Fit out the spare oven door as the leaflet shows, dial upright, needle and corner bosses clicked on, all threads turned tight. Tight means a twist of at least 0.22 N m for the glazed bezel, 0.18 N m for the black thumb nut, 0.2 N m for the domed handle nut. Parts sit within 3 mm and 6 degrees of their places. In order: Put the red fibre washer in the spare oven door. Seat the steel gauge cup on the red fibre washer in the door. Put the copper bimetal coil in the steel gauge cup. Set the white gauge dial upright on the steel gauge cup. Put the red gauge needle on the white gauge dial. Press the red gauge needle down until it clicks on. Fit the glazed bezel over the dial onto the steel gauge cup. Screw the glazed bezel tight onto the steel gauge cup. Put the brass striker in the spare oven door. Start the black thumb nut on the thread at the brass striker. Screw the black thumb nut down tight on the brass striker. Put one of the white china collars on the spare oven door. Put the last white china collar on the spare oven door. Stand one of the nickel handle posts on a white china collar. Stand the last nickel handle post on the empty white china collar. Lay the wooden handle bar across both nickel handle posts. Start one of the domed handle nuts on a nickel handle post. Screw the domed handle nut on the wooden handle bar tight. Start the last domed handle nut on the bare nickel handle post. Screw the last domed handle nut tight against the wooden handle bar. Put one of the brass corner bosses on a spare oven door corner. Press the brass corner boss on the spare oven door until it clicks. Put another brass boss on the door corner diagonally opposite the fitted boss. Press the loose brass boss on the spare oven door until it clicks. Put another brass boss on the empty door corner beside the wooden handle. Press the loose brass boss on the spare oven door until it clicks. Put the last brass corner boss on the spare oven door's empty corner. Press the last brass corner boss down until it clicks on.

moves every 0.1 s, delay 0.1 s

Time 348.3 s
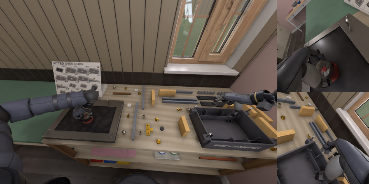C542 R617604327500600500455500589063t515508624i523586626m506586625r490540566l479539560e639563228 L413635338500600500600500507053t515489624i524422626m506421625r490460563l479461557e380566291 E508542

L500500501500552500500r500500497l500500498
L500500501500553500500
L500500501500553500500t501478497r499499497l500500498
L501500500500553500500
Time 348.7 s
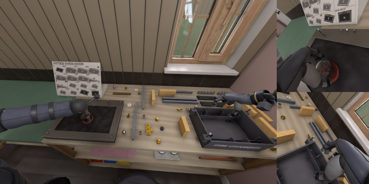C542 R617604327500600500455500589063t515508624i523586626m506586625r490540566l479539560e639563228 L413635339500600500579500438052t515490624i524423625m506422625r491460559l479460554e371563277 E508542

L501500500500553500500
L500500500500549500500i498510499m500510498r500499498l500499498
L500500500500543499500
L500500499500538499500
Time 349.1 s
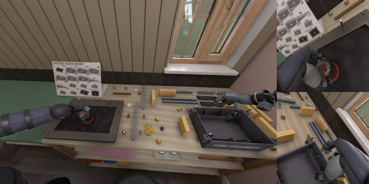C542 R617604327500600500455500589063t515508624i523586626m506586625r490540566l479539560e639563228 L414635339499600500506500400053t516490624i524422625m506422625r490458557l478459552e365558260 E508542

L500500500500534499500
L500500500500531499500
L500500500500529500500
L500500500500528500500
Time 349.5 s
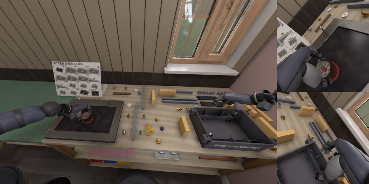C542 R617604327500600500455500589063t515508624i523586626m506586625r490540566l479539560e639563228 L414635339500600500463500407053t516489624i524422626m506422625r490458556l478459551e364556255 E508542

L500500500500529500500
L500500500500531500500
L500500500500532500500
L500500500500535500500
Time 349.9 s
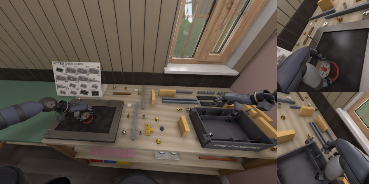C542 R617604327500600500455500589063t515508624i523586626m506586625r490540566l479539560e639563228 L414635339500600500424500436052t516489624i524422626m506422625r490458556l478459551e364557258 E508542

L500500500500542500500
L500500500499548501500e510506536
L500500500499551501500
L500500500500553500500t498479497m500511497r500499500l500499500e517505544
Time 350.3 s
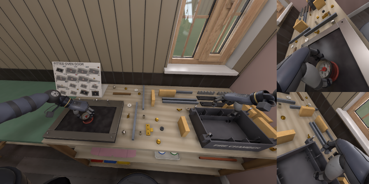C542 R617605327500600500455500589063t515508624i523586626m506586625r490540566l479539560e639563228 L414636339500600500400500493052t516489624i524422626m506422625r490458556l478459551e367561268 E508542

L500500499500554500500
L500499499499554501500
L500500500499554502500
L500500500500554502500
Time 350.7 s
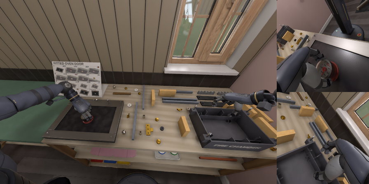C542 R617604327500600500455500589063t515508624i523586626m506586625r490540566l479539560e639563228 L414636338501600501424500565052t516489624i524422626m506422625r490457556l478458551e375562285 E508542

L500499500500554501500e521499529
L500499500499546501500
L500499501499526502500
hold
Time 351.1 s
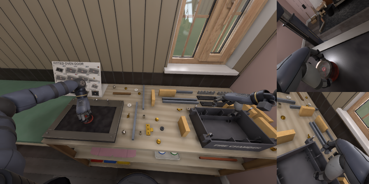C542 R617604327500600500455500589063t515508624i523586626m506586625r490540566l479539560e639563228 L414635338501600500483500599052t516489624i524422626m506422625r490457556l478458551e383562296 E508542

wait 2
Lt498487499i500507499m500507499
Lt500498500i500501500m500501500
Lt500501500i500499500m500499500
Lt500502500i499498500m500498500
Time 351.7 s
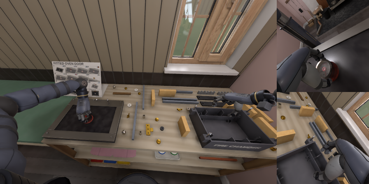C542 R617604327500600500455500589063t515508624i523586626m506586625r490540566l479539560e639563228 L414635338500600500485500599054t516490624i525421626m506421625r490457556l478458551e384563297 E508542

Lt500503500i499497500m500497500
L500500500t499506500i499492500m500493500r500501501l500501501
Lt499504500i500491500m500492500r500503503l500500503
L499500499500500500500t499502500i500495500r500502506l500501504
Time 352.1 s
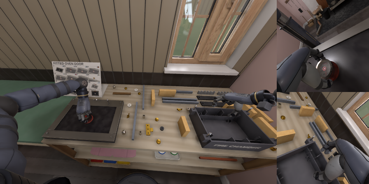C542 R617604327500600500455500589063t515508624i523586626m506586625r490540566l479539560e639563228 L414635338500600500486500599062t516494624i524416626m506417626r490458556l478458551e384562297 E508542

Ll501502506
L500500500t500499500r500500503
L500500500500492500500r500500502l500500502
L500500500500472500500r500500502l500500502
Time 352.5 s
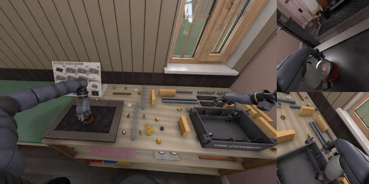C542 R617604327500600500455500589063t515508624i523586626m506586625r490540566l479539560e639563228 L414635338500600500486500599069t515495624i524411626m506411626r490460562l479460557e384563297 E508542

L500500500500455500500r500500502
L500500500500448500500r500500502e481497474
L500500501501447500500r500500502l501501501
L501500501501447499500
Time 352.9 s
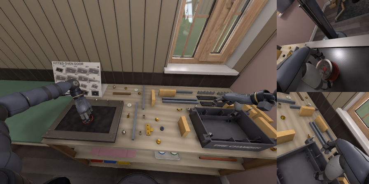C542 R617604327500600500455500589063t515508624i523586626m506586625r490540566l479539560e639563228 L414636338499600500435500576069t515495624i524411626m506411625r490460565l478460559e379563290 E508542

L501500500500447499500
L500499500500447499500
L500499501501447500500
L499500500501448500500
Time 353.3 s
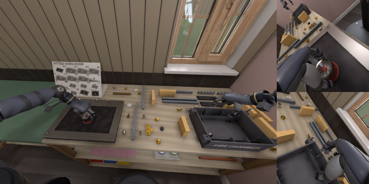C542 R617605327500600500455500589063t515508624i523586626m506586625r490540566l479539560e639563228 L414636339500600500400500508069t515495624i524411626m506411625r490460566l479461560e370561274 E508542

L500499500501452500500
L500500500501459500500
L500500500501466499500
L500500500500469499500
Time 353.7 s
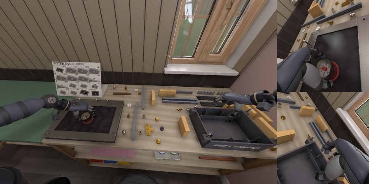C542 R617605327500600500455500589063t515508624i523586626m506586625r490540566l479539560e639563228 L414636339499600500419499442069t515495624i524411626m506411625r490460566l479461560e365558260 E508542

L500499500500470500500
L501499500500471500500
L500500500500471500500
L499500500500470500500
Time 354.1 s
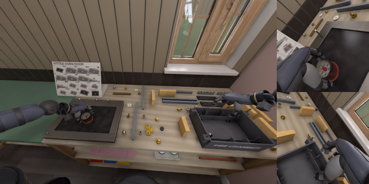C542 R617605327500600500455500589063t515508624i523586626m506586625r490540566l479539560e639563228 L414636339500600500452499413069t515495624i524411626m506411625r490460566l479461560e364556255 E508542

L499500500500467500500
L499500501501465500500
L499500501501462500500
L500500501500455500500
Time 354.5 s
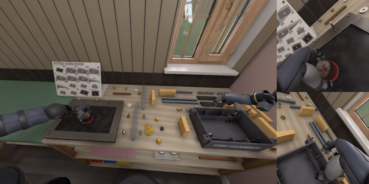C542 R617605327500600500455500589063t515508624i523586626m506586625r490540566l479539560e639563228 L414636339500600500497500400069t515495624i524411626m506411625r490460566l479461560e365557257 E508542

L499499501500449500500e510511540
L500500500500447500500
L499499500500447501500
L500501499499447501500e522511547
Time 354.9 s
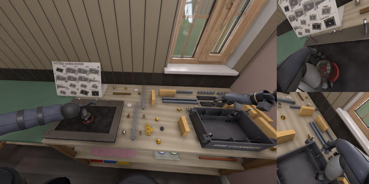C542 R617604327500600500455500589063t515508624i523586626m506586625r490540566l479539560e639563228 L414635339501600501563500422069t515495624i524411626m506411625r490460566l479461560e369561271 E508542

L500500499499447500500
L500500499499447500500
L501500498499453500500e520508528
L501500499499473500500
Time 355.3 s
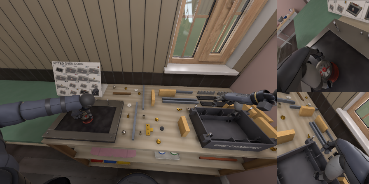C542 R617604327500600500455500589063t515508624i523586626m506586625r490540566l479539560e639563228 L413635339500600501599500489069t515495624i524411626m506411625r490460566l479461560e378565288 E508542

L500500500499491500500
hold
L500500500500500500500
hold
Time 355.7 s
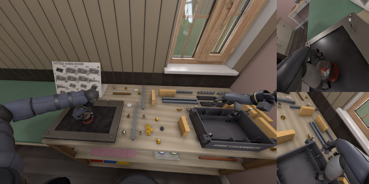C542 R617604327500600500455500589063t515508624i523586626m506586625r490540566l479539560e639563228 L413636338500600500599500513069t515495624i524411626m506411625r490460566l479461560e381567292 E508542

Lt500495500i500503500m501505500
hold
Lt500495500i500503500m500505500
Lt500496500i500503500m500505500
Lt499501500i500503500m500505500
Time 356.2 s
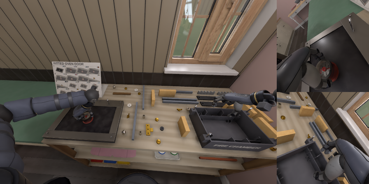C542 R617604327500600500455500589063t515508624i523586626m506586625r490540566l479539560e639563228 L413636338500600500599500513061t516491624i524414626m507416626r490460566l479461560e381567292 E508542

Li500503500m500505500
Li500504500m500501500
Li500504500
Li500504500
Li500505500
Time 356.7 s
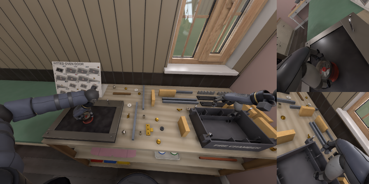C542 R617604327500600500455500589063t515508624i523586626m506586625r490540566l479539560e639563228 L413636338500600500599500513058t515492624i524419626m506420626r490460566l479461560e381567292 E508542

Lt500498500i500501500m500502500
Lt501490500i500504499m500505499r500500499l500500498
Lt501482499i499508499m500509498r500500497l500500497
Lt501479497i499511498m500510497l501500497
L500500500500502500500r500500497l501500497
L500500500500508500500t501479497i499512498m500512497r500500497
